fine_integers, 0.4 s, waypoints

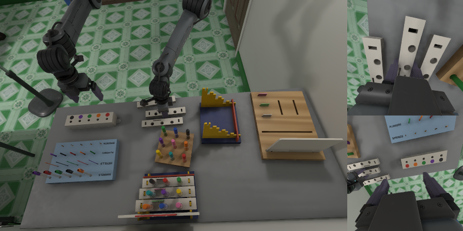R 260 -251 253, 0 0 -100, 0 -100 0, 94. L 222 36 19, 0 0 -100, 100 3 0, 36. Base. Camera 684 143 838, -47 -7 -88, 3 99 -10
25965,-25057,25311,31376,36,38,9400,22166,3631,1866,21790,22542,-1,3573,0,0,0

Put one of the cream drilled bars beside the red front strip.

25943,-25066,25324,31378,35,36,9400,22116,3830,4175,21808,22524,1,0,-23,2,1
